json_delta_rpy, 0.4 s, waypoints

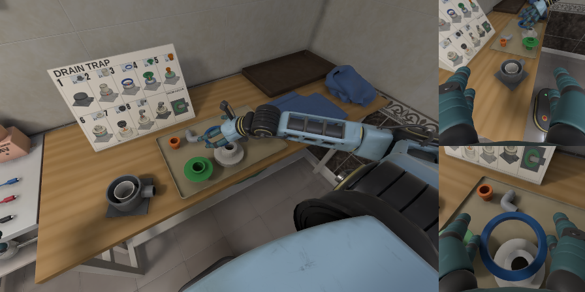R 492 -257 921, 70 27 -66, 37 -93 1, 112, tips 19 -66 131, 19 66 131, -19 60 130, -19 -56 131. L 430 272 1049, 24 -85 -47, -96 -27 0, 112, tips 19 66 131, 19 -66 131, -19 -66 131, -19 66 131. Base. Head -32 52. Camera 116 -40 1389, 53 -33 -78, -53 -85 0

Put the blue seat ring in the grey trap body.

{"right": {"position": {"x": 6.9, "y": 125.1, "z": 10.0}, "rotation": {"roll": 0.7, "pitch": -0.1, "yaw": 12.9}, "thumb": {"thumb_x": -0.1, "thumb_y": 0.4, "thumb_z": 0.5}, "index": {"index_x": 0.0, "index_y": -0.1, "index_z": 0.1}, "middle": {"middle_x": 0.0, "middle_y": -10.7, "middle_z": 2.4}, "ring": {"ring_x": 0.0, "ring_y": 11.1, "ring_z": 1.8}}, "left": {"position": {"x": 0.3, "y": 0.5, "z": -0.2}, "rotation": {"roll": -0.1, "pitch": 0.0, "yaw": 0.0}}, "base": {"forward": -0.4, "left": -0.2, "turn_left": 0.0}}
